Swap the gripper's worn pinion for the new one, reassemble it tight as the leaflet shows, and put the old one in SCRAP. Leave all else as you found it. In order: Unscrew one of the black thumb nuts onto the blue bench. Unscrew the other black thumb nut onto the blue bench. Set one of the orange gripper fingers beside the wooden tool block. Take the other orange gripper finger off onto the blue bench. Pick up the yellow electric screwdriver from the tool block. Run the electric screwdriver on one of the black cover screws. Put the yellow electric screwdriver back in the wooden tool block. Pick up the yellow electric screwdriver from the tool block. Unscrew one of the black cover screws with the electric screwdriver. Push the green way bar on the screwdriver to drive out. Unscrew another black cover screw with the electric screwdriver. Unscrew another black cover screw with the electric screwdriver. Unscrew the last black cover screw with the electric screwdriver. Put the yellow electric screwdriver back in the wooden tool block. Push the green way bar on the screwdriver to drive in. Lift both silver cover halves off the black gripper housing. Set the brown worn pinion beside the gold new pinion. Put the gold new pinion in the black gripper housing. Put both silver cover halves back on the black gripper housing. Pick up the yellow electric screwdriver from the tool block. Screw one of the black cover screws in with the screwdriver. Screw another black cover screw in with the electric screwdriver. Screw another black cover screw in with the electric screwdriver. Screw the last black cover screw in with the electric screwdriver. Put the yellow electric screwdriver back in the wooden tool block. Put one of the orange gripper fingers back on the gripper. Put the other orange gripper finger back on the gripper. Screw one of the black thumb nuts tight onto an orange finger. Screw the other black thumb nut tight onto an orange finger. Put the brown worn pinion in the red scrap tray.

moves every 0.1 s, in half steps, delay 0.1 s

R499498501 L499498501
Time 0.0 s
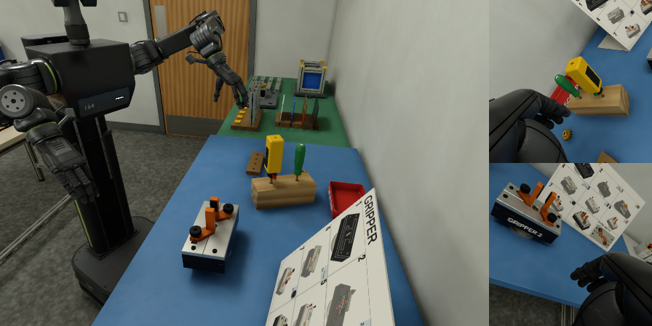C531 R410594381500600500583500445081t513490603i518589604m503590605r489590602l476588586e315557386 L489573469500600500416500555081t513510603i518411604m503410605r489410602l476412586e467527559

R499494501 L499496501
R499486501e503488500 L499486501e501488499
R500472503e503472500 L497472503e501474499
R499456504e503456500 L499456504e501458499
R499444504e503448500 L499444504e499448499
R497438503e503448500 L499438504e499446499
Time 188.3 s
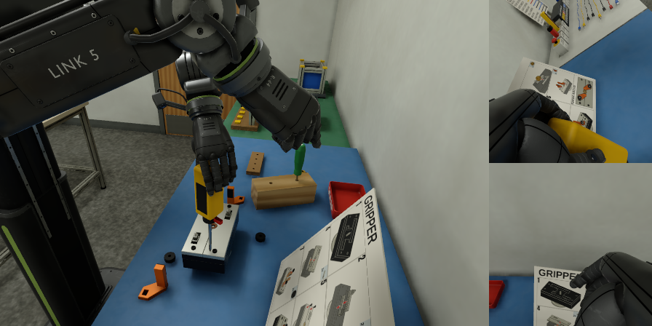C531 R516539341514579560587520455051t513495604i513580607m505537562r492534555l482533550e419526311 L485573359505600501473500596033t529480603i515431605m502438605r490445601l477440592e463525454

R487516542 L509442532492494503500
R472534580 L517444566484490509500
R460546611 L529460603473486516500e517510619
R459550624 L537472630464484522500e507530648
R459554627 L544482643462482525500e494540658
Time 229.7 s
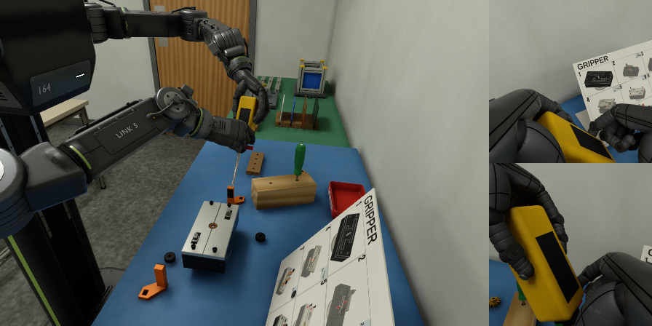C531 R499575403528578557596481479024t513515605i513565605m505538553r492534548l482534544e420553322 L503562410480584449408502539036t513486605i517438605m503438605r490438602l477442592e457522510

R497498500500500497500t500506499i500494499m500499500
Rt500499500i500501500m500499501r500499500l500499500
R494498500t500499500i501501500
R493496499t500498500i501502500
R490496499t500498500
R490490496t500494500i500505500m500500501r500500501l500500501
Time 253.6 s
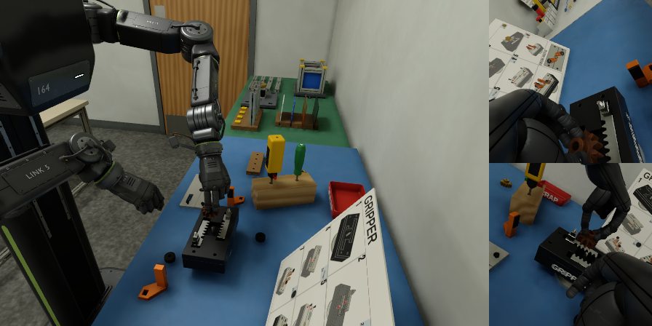C531 R445611386504597526599500484022t513515605i513564605m505536563r492534555l482533550e395557308 L481606386501600500470500595011t514472604i520448605m505448604r491465547l482465543e465530473

L479484623499472501500
L504496619500472503500e478498606
L526506612501474501500
L550516606501474501500
L566522607501474501500
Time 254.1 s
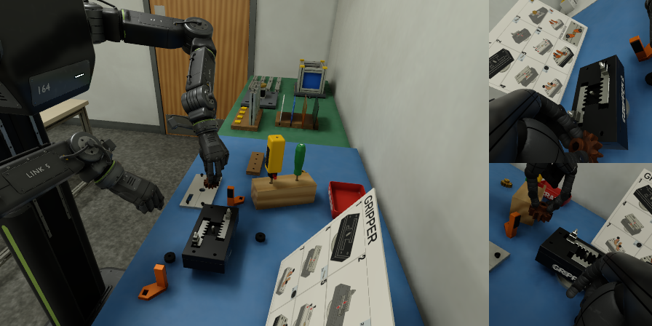C531 R445611387504597525599500484022t513515605i513564605m505536563r492534555l482533550e395557308 L481604411500600500451501587011t514472604i520448605m504448604r491464547l481465543e462530498

L576526607501474501500t500485494
L579526607500474500500e477494550
L579526607500474500500e480494541
L580524606501472499500e485496529
L578524604501472499500e487496523
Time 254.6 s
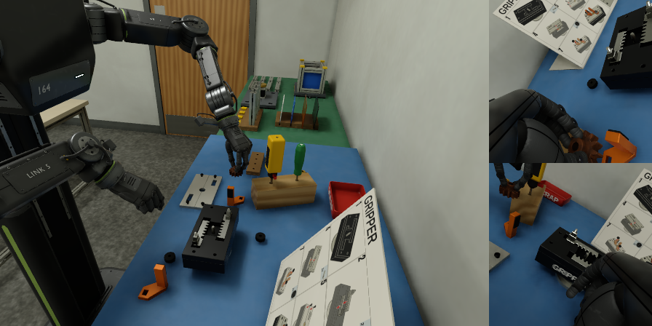C531 R445611387504597525599500484022t513515605i513564605m505536563r492534555l482533550e395557308 L498610435499600500435500576011t513472604i520448605m504448605r491464547l481465543e456530511

L574522598501474499500
L550514571
L525506535
L506500511
hold
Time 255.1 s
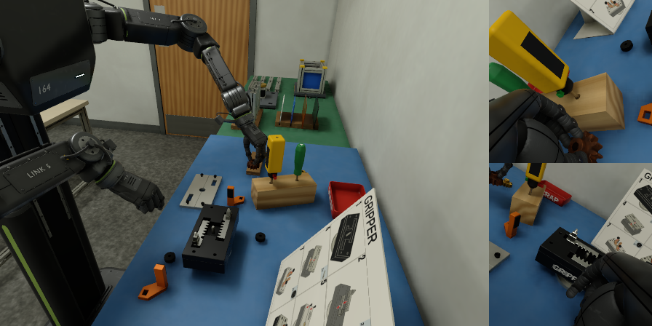C531 R445611387504597525599500484022t513515605i513564605m505536563r492534555l482533550e395557308 L510614451500600500425500566011t513472604i520448605m504448605r491464547l481465543e454529515

hold
hold
hold
L497498497
hold
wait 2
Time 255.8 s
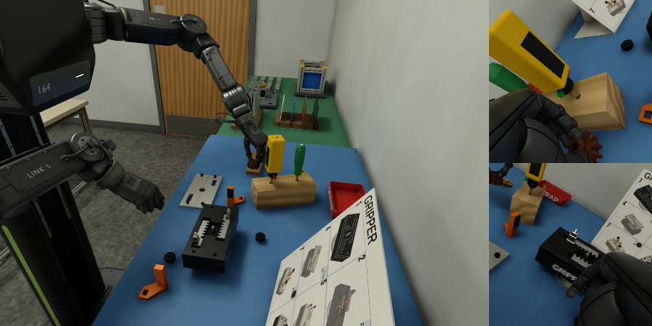C531 R445611387504597525599500484022t513515605i513564605m505536563r492534555l482533550e395557308 L510614450500600500425500566011t513472604i520448605m504448605r491464547l481465543e454529515

B501501500
B508505500
B520512501
B531518501
B535520501
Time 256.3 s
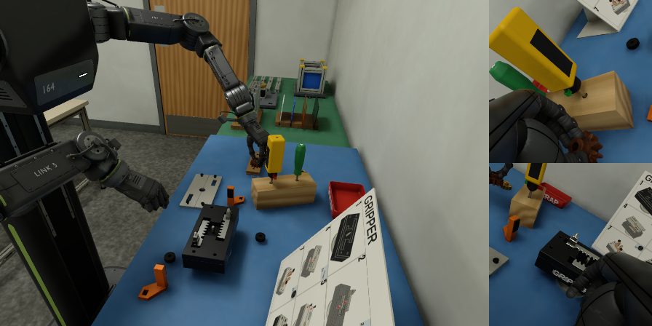C531 R449611388505597526599499484022t513515605i513564605m505536563r492534555l482533550e399557310 L515613452501600500425500566011t513472604i520448605m504448605r491464547l481465543e458529516

B530518501
B519511501
L484488497
hold
hold
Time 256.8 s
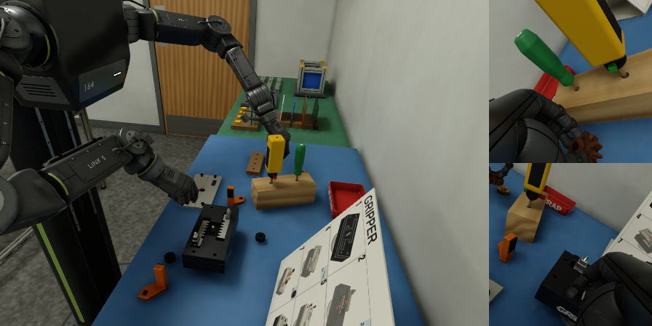C531 R463612394504597525599500485022t513515605i513564605m505536563r492534555l482533550e413557315 L528615458500600500425500566011t513472604i520448605m504448605r491464547l481465543e471529522

hold
hold
hold
hold
hold
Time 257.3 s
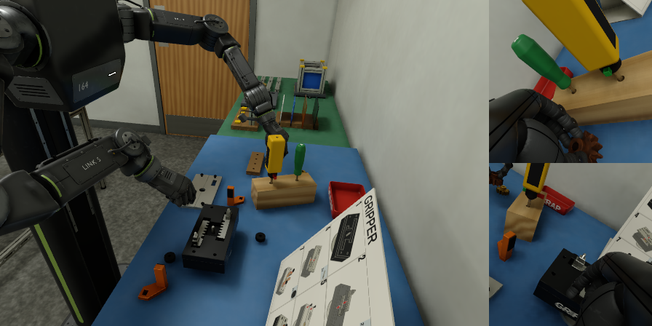C531 R463612394504597525599500485022t513515605i513564605m505536563r492534555l482533550e413557315 L528615458500600500425500566011t513472604i520448605m504448605r491464547l481465543e471529521

hold
hold
hold
hold
L524534494
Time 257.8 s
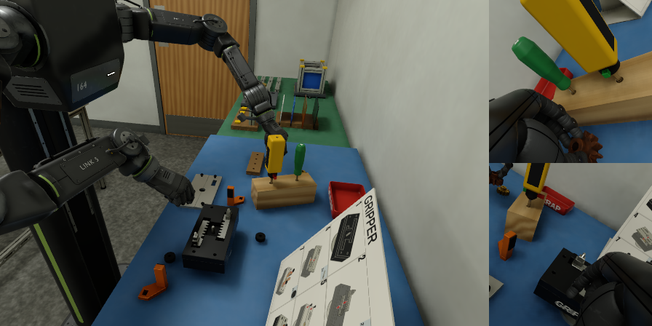C531 R462611393504597525599500485022t513515605i513564605m505536563r492534555l482533550e413557315 L527614457500600500425500566011t513472604i520448605m504448605r491464547l481465543e471529522

L546566490
L556586488e528558420
L549582490e514570433
L529566494e500570455
L511550499t500489496i499507497m500505498
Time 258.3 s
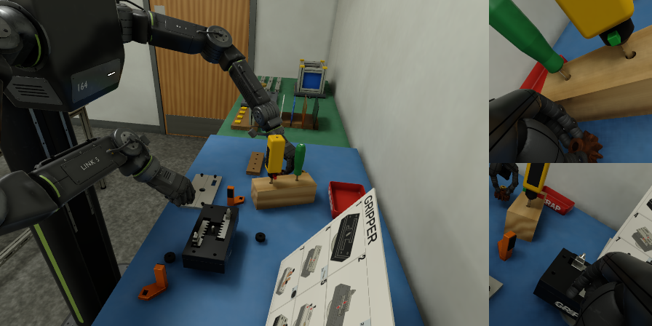C531 R462612393504597525599500485022t513515605i513564605m505536563r492534555l482533550e413557315 L537629455499600500425499566011t513472604i520448605m504448605r491464547l481465543e475537511

L500532503t500496499i500502499m500502499
L496518502t500501500i500499500m500499500
Li500498500m500499500
Lt500501500i500498500m500498500
Lt500502500i500497500m500497500
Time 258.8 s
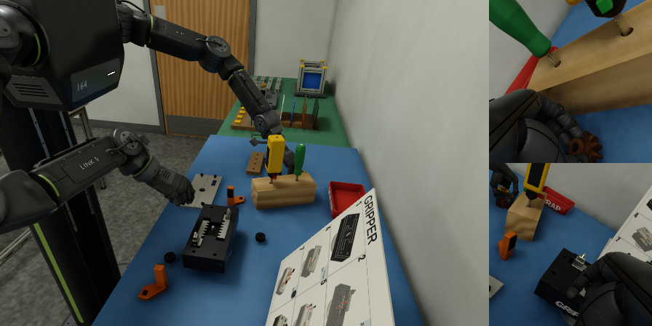C531 R462611394504597525599500485022t513515605i513564605m505536563r492534555l482533550e413557315 L537634456500600500425500566015t512474604i520447605m504447605r491464547l481465543e475544507

Lt501506500i500494500m500495500r500501501l500500501
Lt501507500i500494500r501502503l500500502
Lt501508501i500494501m501497501r500501505l500501503
L497500500t500504501i500495501m501498501r500501503l501502505
Lt500500501m501498501r500500502
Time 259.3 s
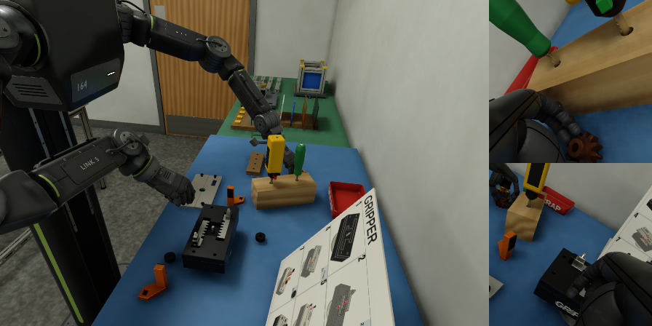C531 R462611394504597525599500485022t513515605i513564605m505536563r492534555l482533550e413557315 L538634456500600500425500566029t513482605i520439605m505442605r491466551l481466546e475544507

Lt500499500i500499500m500498500r500500502l500500502
L497496500i500502500m500497501l500500501
L497472500r500500502l500500501
L499446501500498500500m500497501r500500502l501501502
L510434506500488500500m500499500l501500501
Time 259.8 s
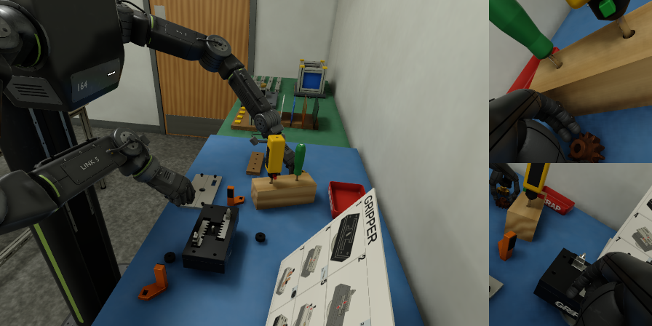C531 R462612393504597525599500485022t513515605i513564605m505536563r492534555l482533550e413557315 L538632455500600500425500566029t513481605i520440606m505440606r492466553l482467549e475544507

L523442513500474500500m500501500r500500502l501500501
L548464521500452500500
L568482529500436500500
L583496533500424500500e511520448
L583498536500424500500e515522435
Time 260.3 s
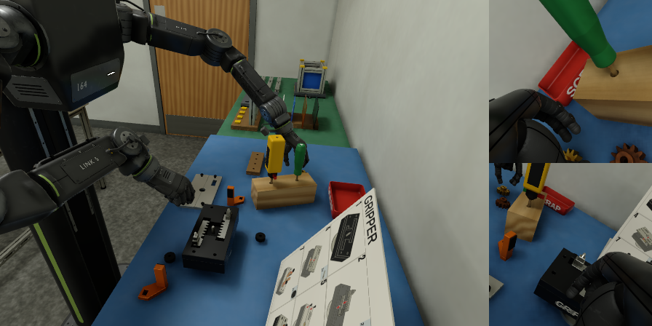C531 R462611394504597525599500485022t513515605i513564605m505536563r492534555l482533550e413557315 L547623460499600500409499541029t513481605i520440606m505440606r492466556l482467550e476539509

L558498525500444497500
hold
hold
hold
hold
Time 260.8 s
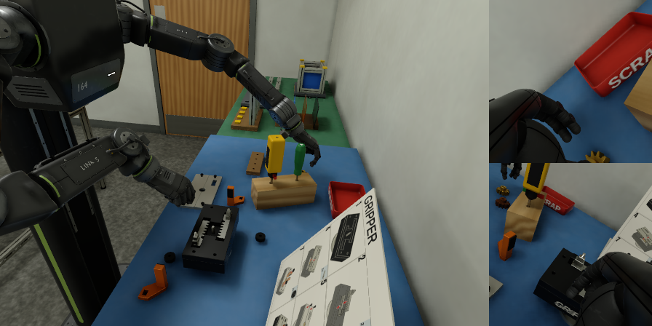C531 R462611393504597525599500485022t513515605i513564605m505536563r492534555l482533550e413557315 L557623463500600500401500511029t513481605i520440606m505440606r492466556l482467551e478542501

L498518511
L497536521
L496546523
L494546516t500497500i500504500m500504500
L496538507t500491500i500509500m500509500
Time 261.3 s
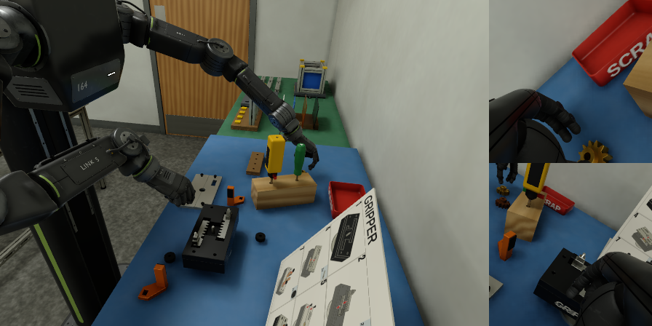C531 R462611393504597525599500485022t513515605i513564605m505536563r492534555l482533550e413557315 L557629467500600500401500512028t513481605i520440606m505440606r492466556l482467551e477545499

L497528503t500489500i500506500m500506500
L496516502t500495500i500506500m500506500
L497506500t500499499i500502499m500502499
L497500500500502500500t501493497i499505498m500505497r500500499l500500499
L496500502t501490497i499505498r500500497l500500498
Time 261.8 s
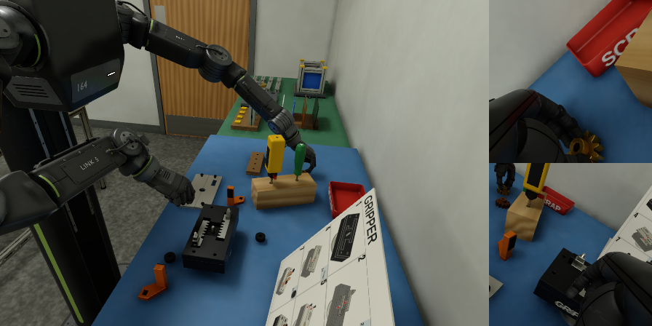C531 R462611393504597525599500485022t513515605i513564605m505536563r492534555l482533550e413557315 L557634467500600500401500512014t513475605i520448605m505448606r492466556l482467550e476549496

Lt501489497i499506498m500505498
Lt501488496i499506498l500500498
L497498500500498500500t501487496i499507498m499506498r500500498l500500498
Lt501487496i499508498m499507498r500500498
Lt502486495m500507497r500500498l501500498
Lt501489496i498506498m500505498r500500498
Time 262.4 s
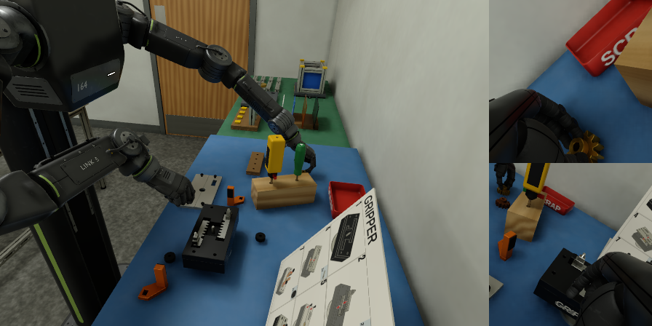C531 R462611393504597525599500485022t513515605i513564605m505536563r492534555l482533550e413557315 L557634467500600500401500512011t513473604i521449605m505450605r492466551l482467547e476550496

Li498506498r500500498l501499498
L496494502r500500498
L494472500m500504498r500499498l500500498
L490444499500502500500
L467424489500510500500t502488497m500505498l500500499e507438565
L437416481500518500500t502486496i499508498m500506498r500499499l500499499
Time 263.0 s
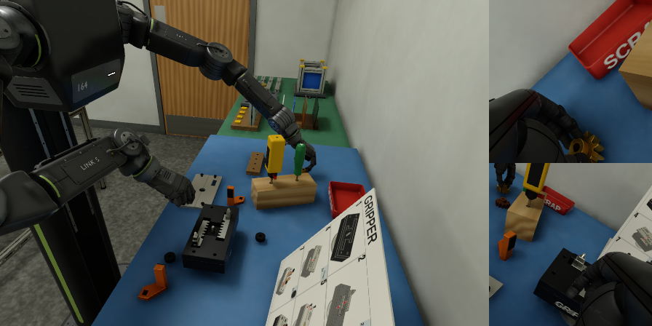C531 R462612393504597525599500485022t513515605i513564605m505536563r492534555l482533550e413557315 L556631467500600500401500512012t513473604i520449605m505449605r492466548l482466544e476547499

L408416471500526500500t502484495i499508497m500507497
L392418468500530500500i498509497
L385420464500534503500i498510496r499499499
L383420463500534503500
L384420462500534503500e475452553
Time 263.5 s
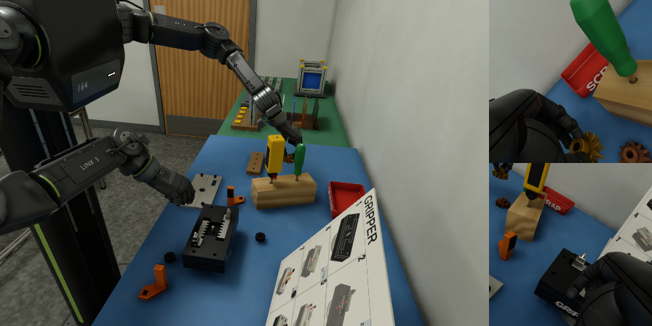C531 R462611394504597525599500485022t513515605i513564605m505536563r492534555l482533550e413557315 L539613461501600501405501530011t513473604i520449605m505449605r492465547l482465543e472533518

L384420462500536503500e474454547
L384420462500536503500e477456538
L386424460500536503500e478462534
L395432452500534503500e488466519
L409446440500534503500e504472498
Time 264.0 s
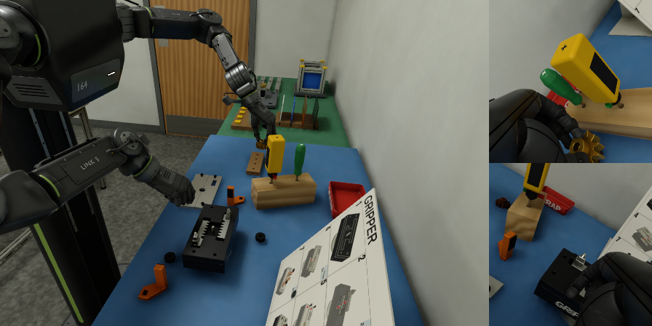C531 R462611394504597525599500485022t513515605i513564605m505536563r492534555l482533550e413557315 L514596453501600501415501553011t513473604i520449605m505450605r491464547l482465543e466524530

L430466422500536503500e524484470
L449486404500538503500e541492445
L471506386499540501500e555496417
L484520373499540501500
L491530366499540501500
